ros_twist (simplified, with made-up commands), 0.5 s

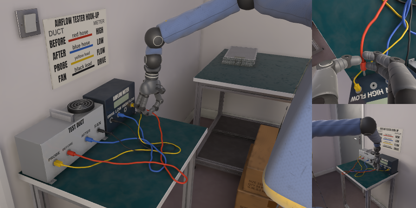R 834 -213 71, 6 4 -100, 13 99 5, 5, tips 0 -18 159, 15 5 160, -15 15 161. Camera 16 696 685, 59 -69 -42, -76 -65 1

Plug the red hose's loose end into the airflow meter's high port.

twist: {linear: {x: 0.091, y: 0.020, z: -0.035}, angular: {x: 0.02, y: 0.00, z: 0.43}}
gripper: {position: 0.000}
thumb: {thumb_x: 0.000, thumb_y: 0.000, thumb_z: 0.000}
index: {index_x: 0.000, index_y: -0.003, index_z: -0.001}
middle: {middle_x: 0.000, middle_y: -0.002, middle_z: -0.001}
